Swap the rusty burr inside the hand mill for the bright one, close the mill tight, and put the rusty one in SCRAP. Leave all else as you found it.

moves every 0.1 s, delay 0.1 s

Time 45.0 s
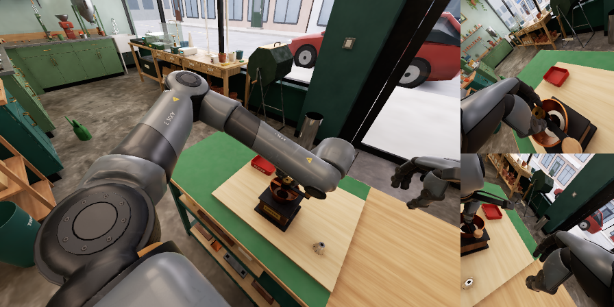C541 R605582312500600500525500597041t517518623i526575625m506576625r487540567e621543202 L550613346500600500538500408026t516475624i525433624m506433624r486457556e475539344

L498500499500554500500t500504499m500495500r500501505
L499499499500554500500r500503506e451495493
L499500500501554500500r500502507
L500500500501555500500t501500501i500499501r500501505
L499500500500553500500r500500504e472490489
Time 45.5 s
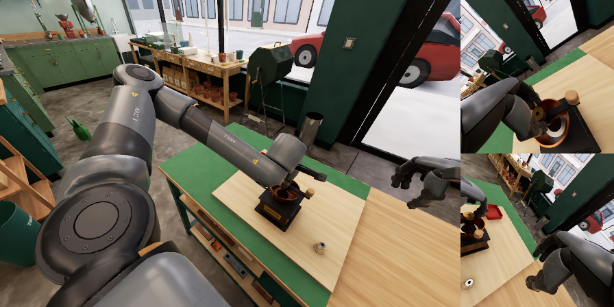C541 R605582312500600500525500597041t517518623i526575625m506576625r487540567e622543202 L550613346500600500440500420035t516480623i526428624m506428624r487460562e450536342

L499500500500544500500i500499500
L500499501500535500500t500499500r500500502
L500500501499531500500e504486497
L500499501499529500500
L500499501501528500500
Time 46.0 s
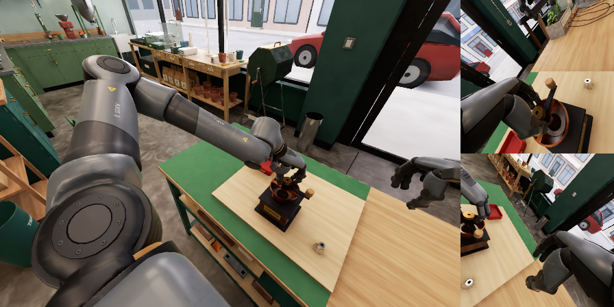C541 R605582312500600500525500597041t517518623i526575625m506576625r487540567e622543202 L550613345499600500401499487035t517479624i526427624m506428624r487460567e443530338

L500500500501528500500e507504504
L499500500500528500500e506516507
L499501500500533501500e509526510
L499500499500542501500e518531512
L499500499499540500500
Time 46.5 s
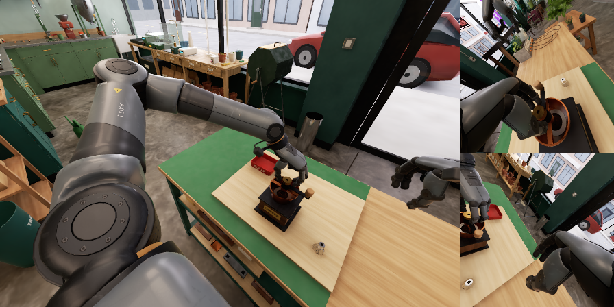C541 R605582312500600500525500597041t517518623i526575625m506576625r487540567e622543202 L550613346500600501409499542035t517479624i526427624m506428624r487460567e448534341

L501500499499523499500
hold
hold
hold
L499500500
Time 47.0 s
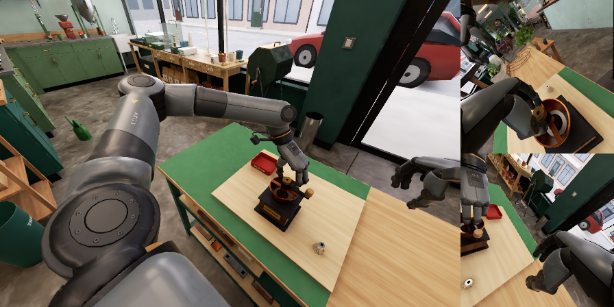C541 R605582312500600500525500597041t517518623i526575625m506576625r487540567e621543202 L550613345501600500431501573035t517479624i526427624m506428624r487460567e453541344

Lt500498500i500501500m500501500
L500500500500499501500t500495500i500504500m500504500
L500500500500498501500
L499500500501498500500t500496500i500504500m500504500
L499500500501498500500t500501500i500504500m500504500
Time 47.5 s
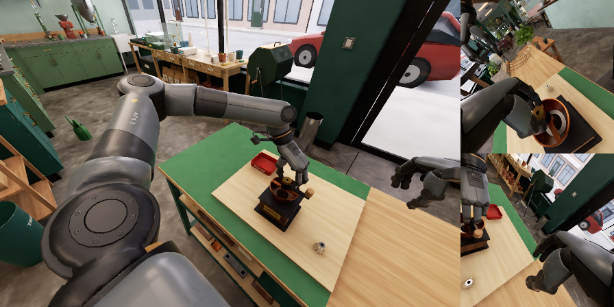C541 R605582312500600500525500597041t517518623i526575625m506576625r487540567e621543202 L550613345500600500430500572029t517476624i526430624m506431624r487460567e453541344

L500500500500497500500i500504500
L501500499499496500500t501489498i500504499m500504499r500500499
L500500500500493500500t503474492i499510497m500510496r500500497
L500499500500489500500t504462485i499516495m500515493
L500499500500480500500i499516494m500515493r500500497
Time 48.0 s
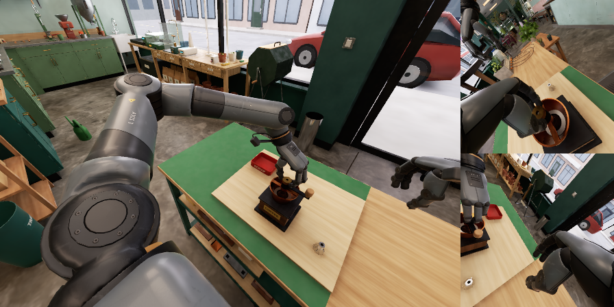C541 R605582312500600500525500597041t517518623i526575625m506576625r487540567e621543202 L549613346500600500425500566023t517473623i525434624m506435624r487460566e451540343

L501499500500469500500t505464485i499518494m500517493r500500497e483482492
L501499500501464499500t506466486r500500497
L502499501500465499500t506469488i499516495m500515494r500500497
L501499501499468499500t505473490i499512496m500512495r500500497
L501500501500469500500t505478493i499509498m500509497
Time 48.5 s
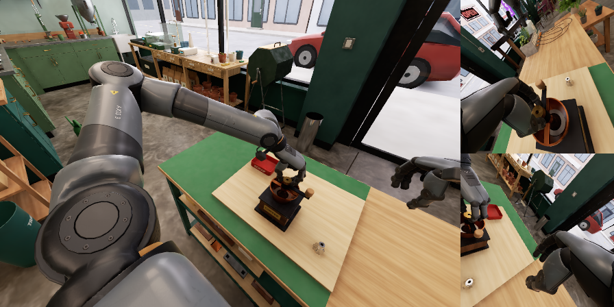C541 R605582312500600500525500597041t517518623i526575625m506576625r487540567e622543203 L550613346499600500401499517020t515472623i525435624m506436624r487460561e444533340

L501500500500468500500t504483495i499507498m500506498r500499497e495503499
L501500500500464500500t503486496i500506498m500505498
L501500500500461499500t502489497i500505498m500504498
L501500501500457499500i499506498m500505498r500499499
L502500501500451500500t503482495i499509498m500508497r500498499e526507511
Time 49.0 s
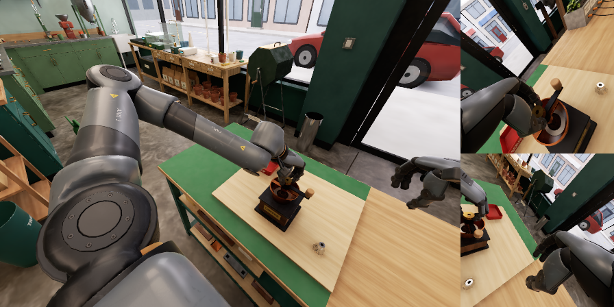C541 R605582312500600500525500597041t517518623i526575625m506576625r487540567e622543202 L550613345499600500412499453022t516472623i525434624m506435624r487459557e442536340

L502500501500446500500t504473490i499514496m500513495r500499500
L501500502500445500500t505467487i499517495m500515494e547505510
L501500502500445500500i499515495
L500500502500445501500t505468488
L500500502500445501500t505471489i499512496m500512495e548508501
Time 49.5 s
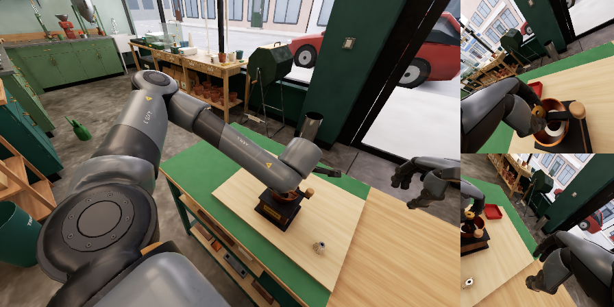C541 R605582312500600500525500597041t517518623i526575625m506576625r487540567e622543202 L550613346501600500491500400020t516473623i525436624m506436624r486458557e462540345

L500501501499446501500t505475491i499510497m500510496r500499499e544501497
L500500501499459501500t504478493i499508498m500508497e533495495
L500500500500482501500t504481495i499507498m500506498
Lt504483496i499507498
Lt504485496i499506498m500506498
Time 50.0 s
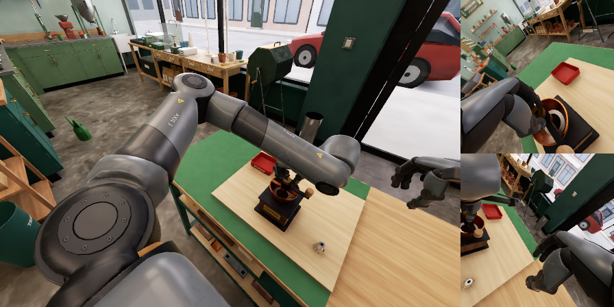C541 R605582312500600500525500597041t517518623i526575625m506576625r487540567e621543202 L550613346501600501563500423021t515473623i525435624m506435624r486457556e480540344

Lt504486497
L500501501499501501500t501493498i500503499m500503499
L500500501499503500500t499500500i500501500m500499500
L500500501500507500500t499501500i500499500
L499500501500512500500t500501500i500498500m500498500
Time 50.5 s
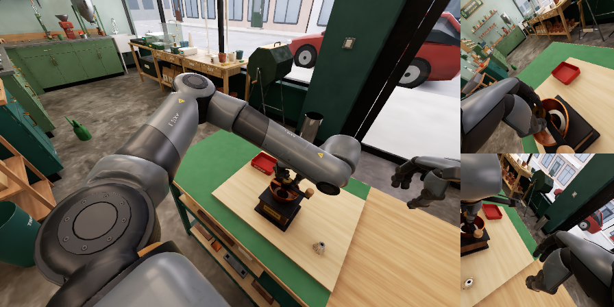C541 R605582312500600500525500597041t517518623i526575625m506576625r487540567e622543202 L550613346500600500562500421023t516474624i525434624m506435624r486457556e480540344

L500500500500525500500t500501500i500497500m500498500
L500501500500542500500t500502499i500496500m500497500e469491502
L499500500501552500500t500505499i500496500m500495500r500502504
L499499499501555500500i500497500r500503506
L499500499500555500500t501502500i500498500r500502507e448494495
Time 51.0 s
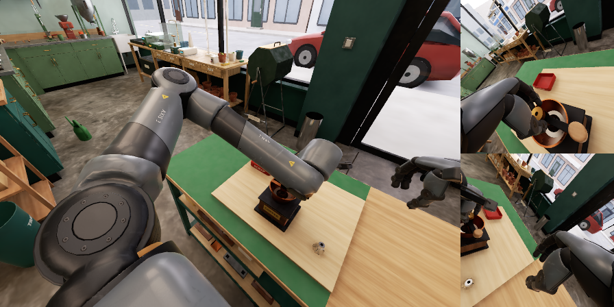C541 R605582312500600500525500597041t517518623i526575625m506576625r487540567e621543202 L550613346500600500507500400031t516478623i526430624m506431624r486457557e467538345

L499500499500555500500r500501506
L500499499500555499500t501499500r500500505
L500500499500554499500t500499500e466492488
L499500500500549500500
L500499500500539500500e493486494
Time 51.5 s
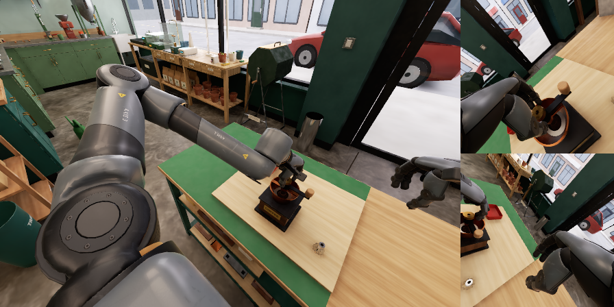C541 R605582312500600500525500597041t517518623i526575625m506576625r487540567e622543202 L550613346499600500417499444035t517480623i526428624m506428624r487459566e444535340

L501499500499533499500
L501499500500531499500
L500499501501529500500
L499499501500528500500e508500503
L500499500500529500500e506512506
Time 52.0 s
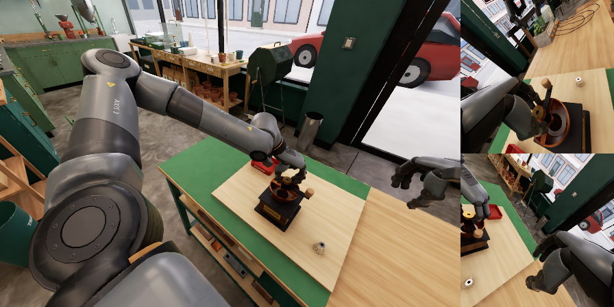C541 R605582312500600500525500597041t517518623i526575625m506576625r487540567e622543202 L550613346500600501400500506035t517480623i526428624m506428624r487459566e444528338

L500500499500532501500e508524509
L499501499500540501500e516532512
L499500499500542500500
L500500499499527500500
L500500499
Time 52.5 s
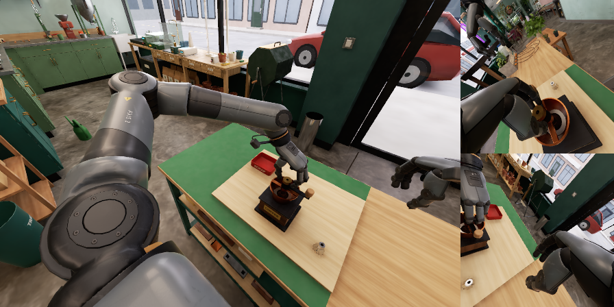C541 R605582312500600500525500597041t517518623i526575625m506576625r487540567e622543202 L550613346500600500425500566035t517479623i526428624m506428624r487459566e451540343

L499500499500502500500
hold
hold
L500500501500498500500t500498500i500502500m500503500
Lt500496500i500504500m500504500
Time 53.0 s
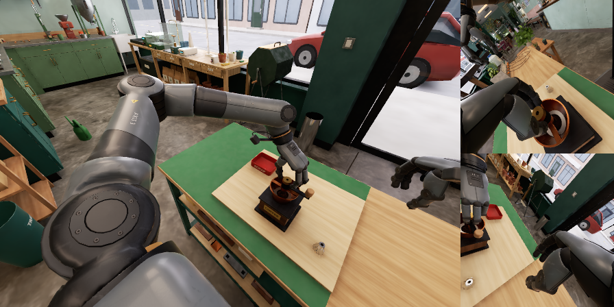C541 R605582312500600500525500597041t517518623i526575625m506576625r487540567e622543202 L550613345501600500431501573035t517479623i526428624m506428624r487459566e453541344

L500500499501498501500m500504500
L500500499501497501500t500497500i500504500m500504500
L500500500500496500500t500497500i500504500m500504500
L500500500500496499500
L500500500500493500500t500501500i500499500m500499500
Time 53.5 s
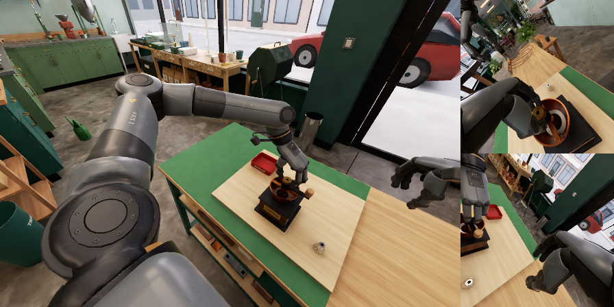C541 R605582312500600500525500597041t517518623i526575625m506576625r487540567e622543202 L550613346500600500428500569026t517475623i525433624m506434624r487459566e452540343

L500500500500488500500t501488497i500505499m500505498r500500499
L500500500500478500500t503474491i499512496m500512495r500500497e487490495
L500500500500468500500t505464486i499518494m500517493e483483492
L500500500500464500500r500500497
L500499500500465499500i498519494m500517493r500500497
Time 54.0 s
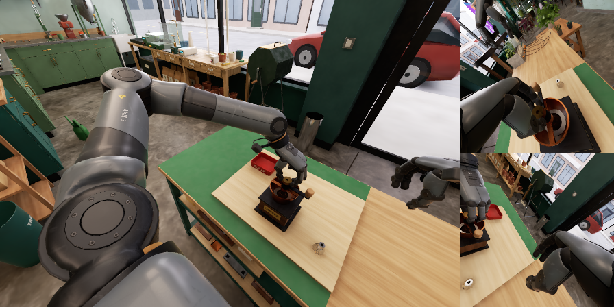C541 R605582312500600500525500597041t517518623i526575625m506576625r487540567e622543202 L550613346499600500409499540021t516472622i525434624m506436624r487459564e447536341

L500499500500467499500t504467486m500516493
L501500500499469500500t504470488i499517494m500515493r500500497e493498497
L501500500499467500500t503474491i499514496m500512495r500500497
L501500500500464500500t503480494i499511497m500510497
L501500500500461499500t502485496i499508498m500507498r500499497
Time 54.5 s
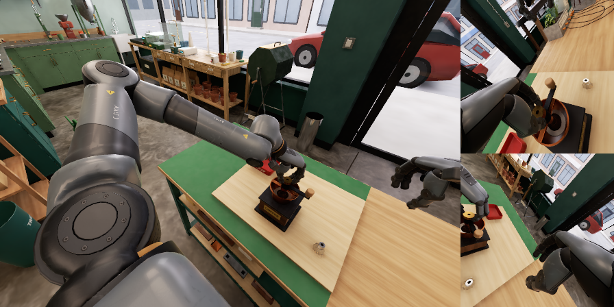C541 R605582312500600500525500597041t517518623i526575625m506576625r487540567e622543202 L550613346499600500402499478020t516472623i525435624m506436624r487459560e441534339

L501500500500456499500t502488497i499507498m500506498e517507507
L501501501500449500500t502490498i500506499m500505498
L501501501500446500500t502490498r500499499
L501501501500445500500t502486497i499507498m500506498
L500501501500445501500t503484496i499508498e553506507
